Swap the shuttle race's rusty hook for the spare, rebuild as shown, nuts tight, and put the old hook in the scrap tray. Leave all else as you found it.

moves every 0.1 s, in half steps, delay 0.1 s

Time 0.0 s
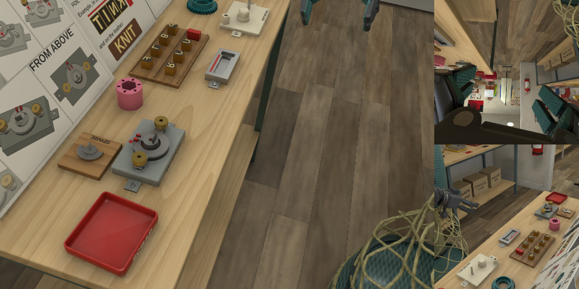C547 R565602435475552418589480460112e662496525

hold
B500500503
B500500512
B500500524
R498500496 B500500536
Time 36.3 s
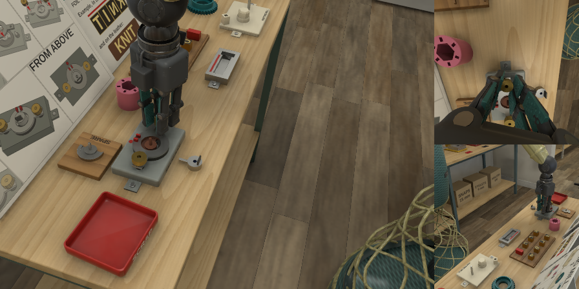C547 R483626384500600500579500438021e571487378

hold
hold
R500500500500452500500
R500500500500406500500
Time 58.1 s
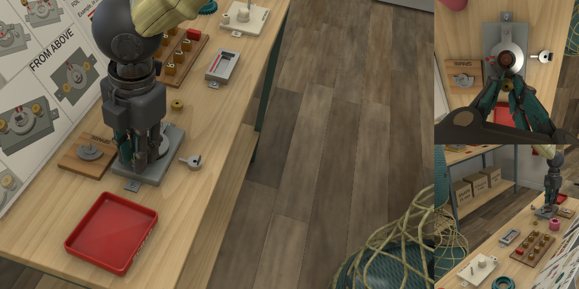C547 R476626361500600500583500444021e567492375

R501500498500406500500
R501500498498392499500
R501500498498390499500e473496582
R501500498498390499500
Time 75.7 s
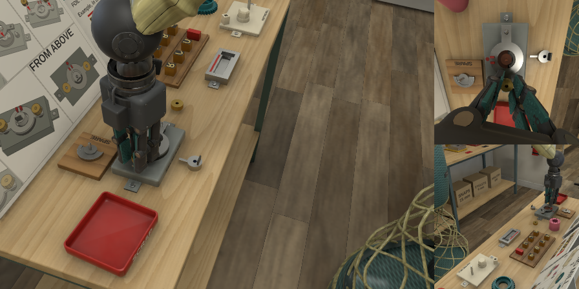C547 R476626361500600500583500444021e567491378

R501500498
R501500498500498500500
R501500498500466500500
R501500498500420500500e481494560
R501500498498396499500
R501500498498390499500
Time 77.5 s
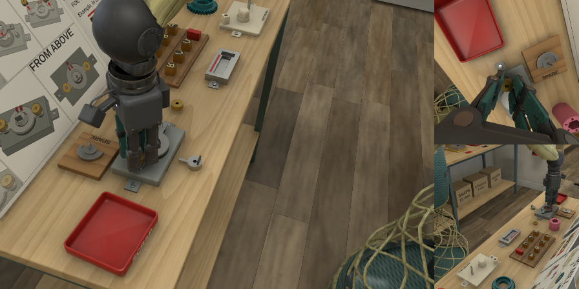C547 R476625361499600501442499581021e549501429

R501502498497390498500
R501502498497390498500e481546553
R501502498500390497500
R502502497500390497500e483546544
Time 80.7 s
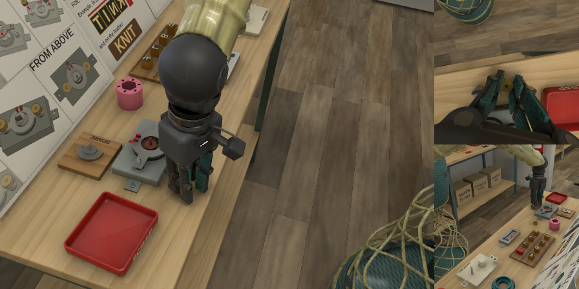C547 R497634354500600500430500428027e543516447

hold
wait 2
R501494498
R500490500
R500482500
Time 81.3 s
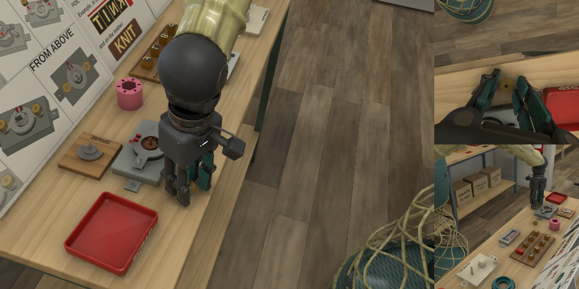C547 R497633353500600500431500428035e543516447

R500474500500504500540
R495458506502524501540
R485448517502548501537e521468508
R466454537500570500500
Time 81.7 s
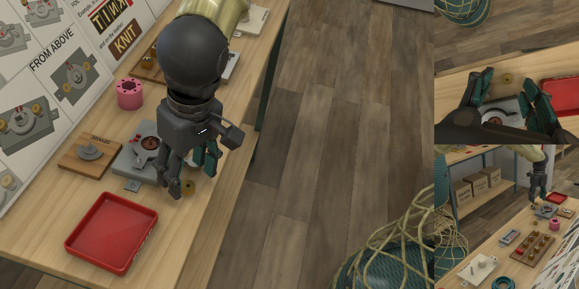C547 R495625355500600500418500442075e547511448

R446470557500584500500
R440484562500590500500e515480511
R447496556500588500500e509486504
R460504545502572501500e505490496
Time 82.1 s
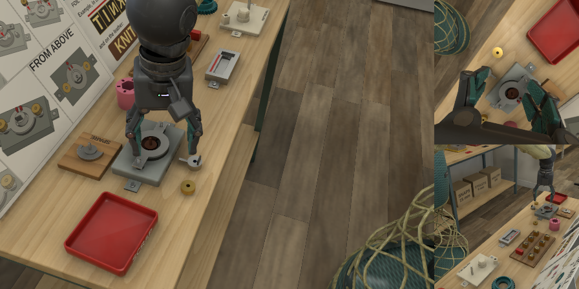C547 R484621368500600499400500505076e550506451

R472510532502550501500e500496493
R487512515500526500500
R495512504
hold
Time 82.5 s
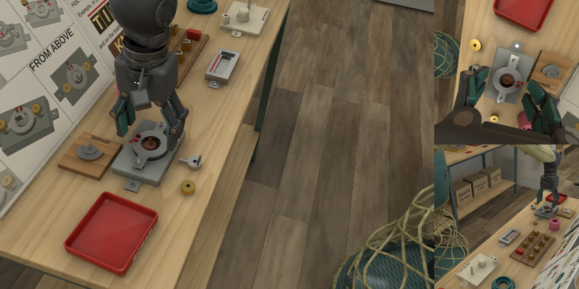C547 R480623372500600499404500529076e550506450

R501502498
hold
hold
hold
R500508500
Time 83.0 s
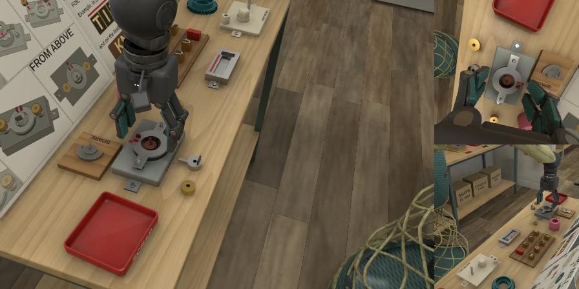C547 R480624372500600500404500529076e550506450

R500514500
R500518500
R500518500
R500514500
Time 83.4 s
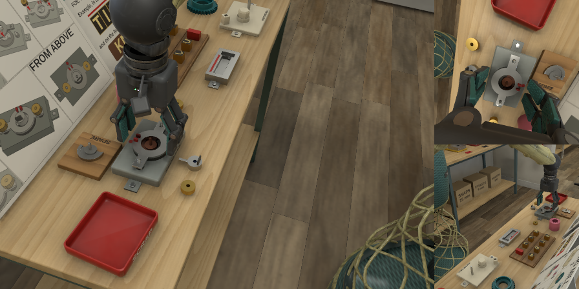C547 R480626372500600500404500529076e549507449

R501508498
hold
hold
R500500500503500500481
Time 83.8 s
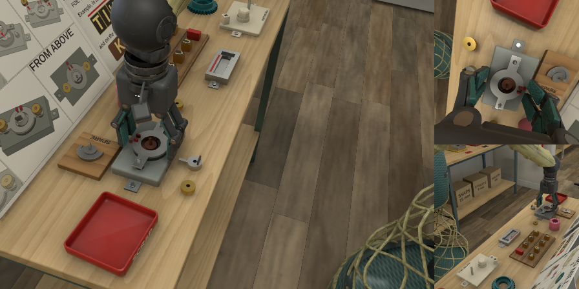C547 R480629372500600500404500529076e548508449

hold
R500500500500500500500
hold
R500500500500500500494
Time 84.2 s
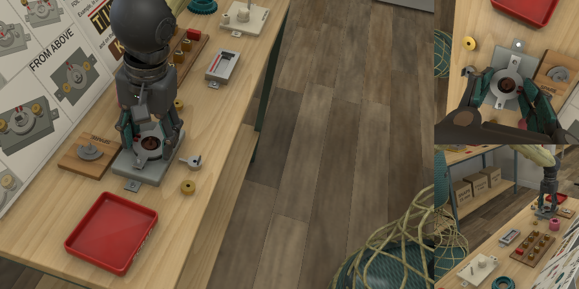C547 R479629372500600501404500529061e548508448

R501500498
hold
hold
hold
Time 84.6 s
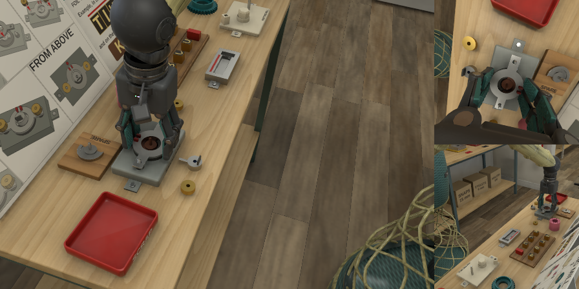C547 R480629372500600501404500529061e548508448

hold
R500496500
R500492500
R500488500
R501484498
R501480498
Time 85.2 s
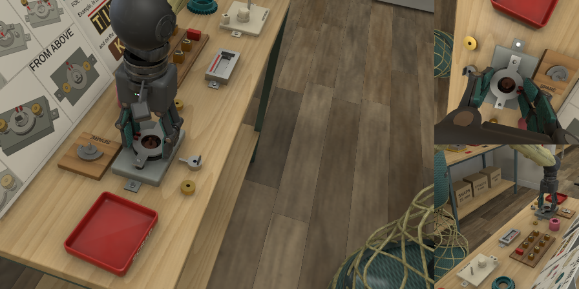C547 R480627373500600501404500529061e549507448

R503476502
R515472516
R532474534e527480544
R553482553e536478563
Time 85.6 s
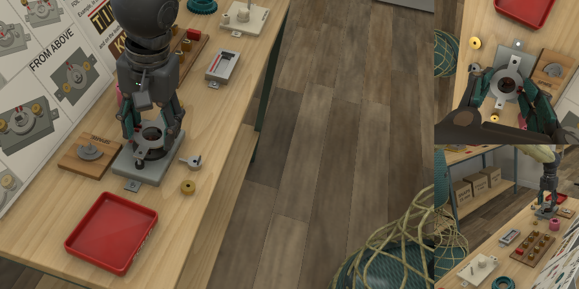C547 R482622375500600501404500529061e553503453

R565494570e544476572
R573500576e548478577
R573506576
R567522568
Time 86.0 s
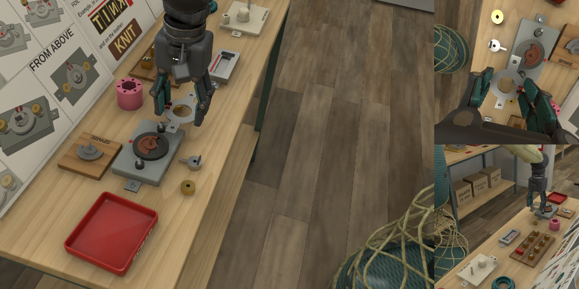C547 R494621388500600500404500529061e561499466

R555540557
R533550536e504514525
R517552517
R506540505
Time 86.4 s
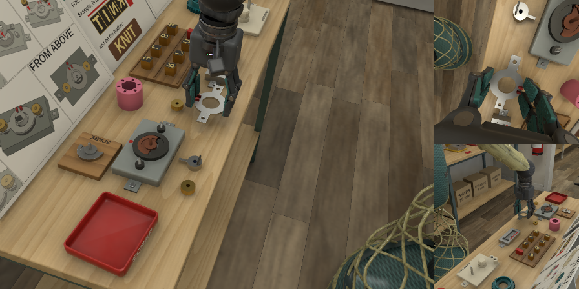C547 R506628400500600500404500528061e566499476

R501524498
R501512498
R502508501499500502515
hold
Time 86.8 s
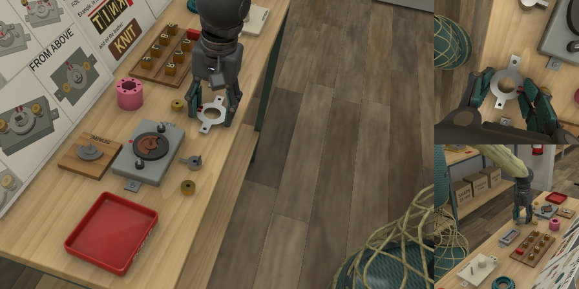C547 R507635401500600501404500529061e563501474

hold
hold
hold
hold
hold
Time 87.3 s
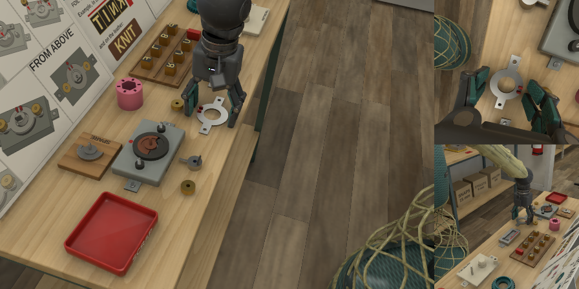C547 R507635401500600500404500529076e564502475

hold
R501496498
R501490498
R500484500
R498476499500502500464
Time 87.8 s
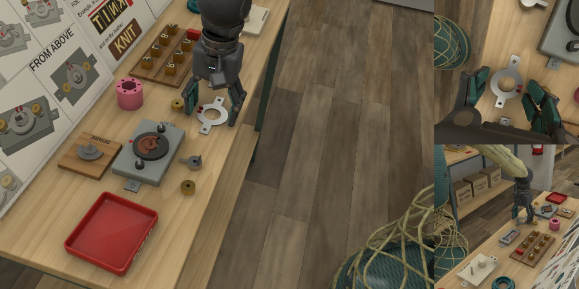C547 R507634401500600500404500529076e564501475

R496462495496512505500
R491448489495524511500e529468504
R477442474491534516500e527462487
R460444456489542519500e519458464
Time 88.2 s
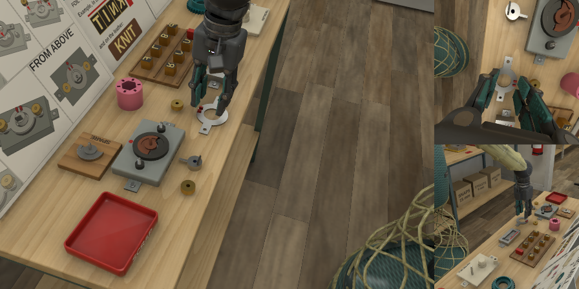C547 R505625399494600497409496541040e568497476

R444460442487544518500e502464442
R435480433484544518500e488472425
R430492429481544519500e484474414
R435498433480544517500e486476408
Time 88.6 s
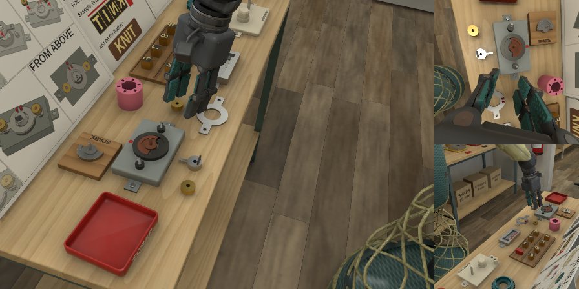C547 R492618386478597491429491570040e569489464

R442498440477542518500e492474405
R450500449477540518500e500470401
R464506461479534515500e502476405
R476514472485524511500
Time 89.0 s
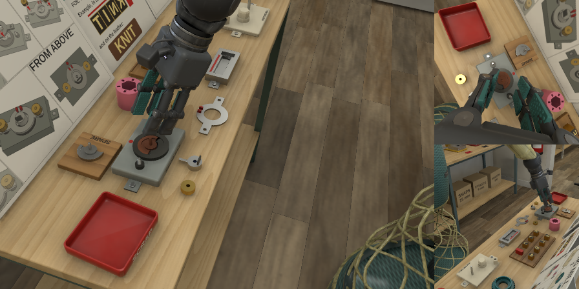C547 R480618374463592485455497589040e567483444

R487516488491512506500
R497512498
R500508503
hold
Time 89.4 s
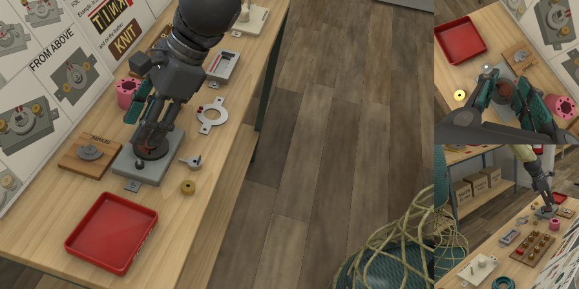C547 R478621372459589483462500593040e567482432

hold
hold
R500500500
hold
